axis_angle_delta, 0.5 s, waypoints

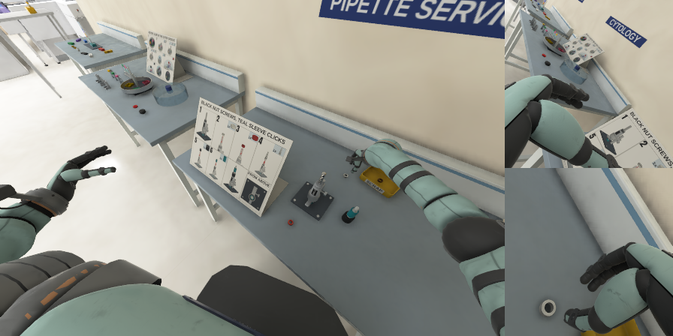R 685 -194 63, 0 0 -100, 100 1 0, 33, tips 12 17 104, 18 62 105, 4 62 106. L 249 465 329, 86 -50 -9, -49 -87 9, 81, tips 13 10 103, 18 -89 104, 3 -89 105. Base. Camera 112 29 624, 59 24 -77, 34 -94 -3

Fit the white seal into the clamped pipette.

right position: -0.4 0.4 -2.0; rotation: 0.50 -0.51 -0.70 0.2; gripper: 2.5; thumb: 0.1 0.7 -0.1; index: 0.0 -0.5 -0.1; middle: 0.0 -0.3 -0.1
left position: 0.0 0.0 0.0; rotation: 0.72 -0.70 -0.04 0.1
base: 0.0 0.0 0.0
